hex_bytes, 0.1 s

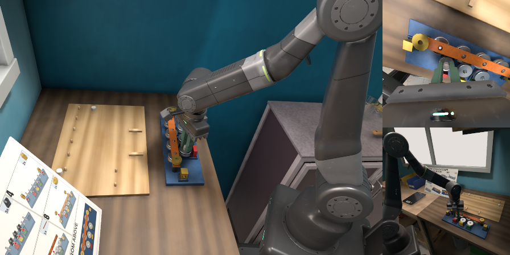R 86 598 615, 0 100 0, -55 0 84, 15. Base. Camera 1509, 11 64 76, 99 -17 0

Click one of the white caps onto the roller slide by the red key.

800800800800800800BEE800800800
